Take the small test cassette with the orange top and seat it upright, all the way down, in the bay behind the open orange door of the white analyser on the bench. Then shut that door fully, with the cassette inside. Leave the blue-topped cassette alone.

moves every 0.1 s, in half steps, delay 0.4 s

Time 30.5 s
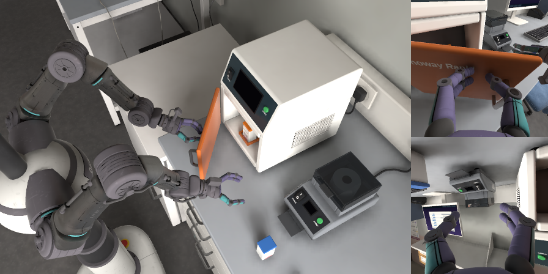C554 R511713361592538509491499600054t500467596i508532597m492532597e450649340 L485705401590540484483500401015t500513596i508488596m492488596e408649417

L544500502499486489500e522538491
L538500505500488491500e520536494
L535500507503490492500e517534498
L530500507501492493500e515532499
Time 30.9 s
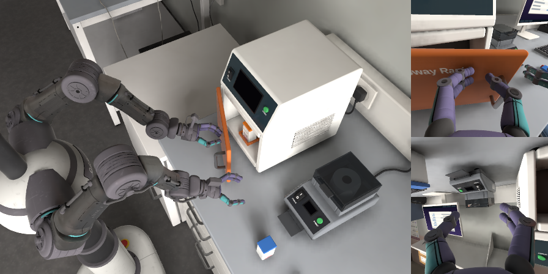C554 R511714361592538509491499600054t500467596i508532597m492532597e450649340 L498705399595530496496500400015t500513596i508488596m492488596e416656408

L526500507501492493500e513532500
L524498508500492496500e512530501
L523498511500494496500e510528502
R500500500 L523498511i500497502e509528504
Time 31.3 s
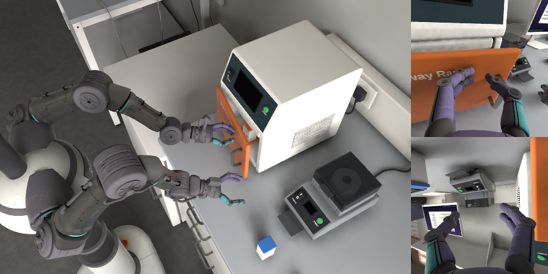C554 R511713361592538509491499600054t500467596i508532597m492532597e450649340 L506705400597524505505500400015t500513596i508488596m492488596e420664407

L523500511i500494504
L521500510i500491505m500496503
Li500488507m500494504
Li500486507m500493504
